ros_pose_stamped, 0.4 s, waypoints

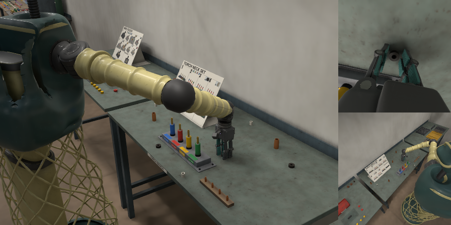R 469 -698 18, 0 0 -100, -40 -92 0, 37. Base. Camera -858 -1429 957, 71 56 -43, 60 -80 -5
pose: {position: {x: 0.4694, y: -0.6978, z: 0.0183}, orientation: {x: 0.979, y: -0.205, z: -0.001, w: 0.000}}
gripper: {position: 0.0369}
base: {forward: 0.0000, left: 0.0000, turn_left: 0.000}

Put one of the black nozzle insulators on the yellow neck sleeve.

pose: {position: {x: 0.4695, y: -0.6983, z: 0.0181}, orientation: {x: 0.979, y: -0.205, z: 0.000, w: -0.001}}
gripper: {position: 0.0149}
base: {forward: 0.0002, left: 0.0000, turn_left: 0.000}
